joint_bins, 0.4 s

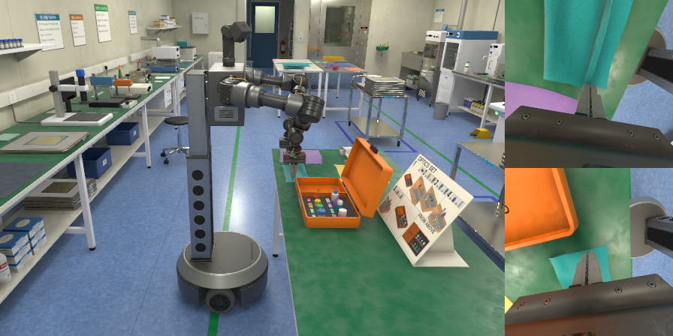R joints 86 26 -120 121 -63 -19 92, 385 -195 39, 0 0 -100, -100 1 0, 2. L joints 86 2 -118 109 -65 -13 -75, 383 43 40, 0 0 -100, -100 1 0, 1. Torso joints 786. Base. Camera 158 -2020 784, 1 93 -36, 100 0 1

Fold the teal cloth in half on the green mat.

119 125 121 135 131 113 136 13 119 124 123 134 128 115 138 2 130 128 128 128
